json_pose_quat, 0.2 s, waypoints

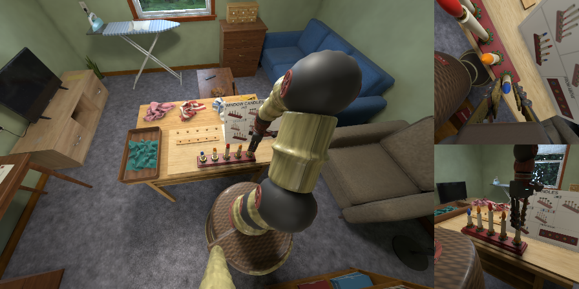R 341 -241 154, 0 1 -100, 72 -70 -1, 30. Camera 35 158 925, 46 -23 -85, -45 -89 0
{"arm": {"position": [0.341, -0.241, 0.154], "rotation": [0.003, -0.921, -0.389, 0.000], "gripper": 0.030}}

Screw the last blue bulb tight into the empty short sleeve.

{"arm": {"rotation": [0.002, -0.796, -0.606, 0.000]}}
